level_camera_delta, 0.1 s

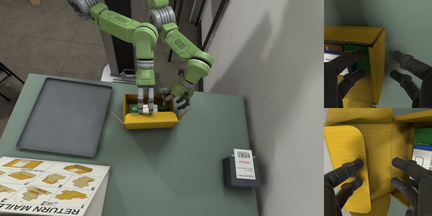R 0 648 290, 4 69 -72, -4 72 69, 44, tips 18 -30 147, 18 30 147, -18 30 147, -18 -35 147. L 122 742 358, -23 96 -15, 97 24 4, 43, tips 18 30 146, 18 -29 147, -18 -30 147, -18 29 146. Base. Camera 808, 9 91 41, 100 -10 0

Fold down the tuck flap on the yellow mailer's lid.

R496502508500500500501t500500500i500501500m500501500r500506500 L500500500500500500501t500500500i500500500m500499499r500500500 B500500500
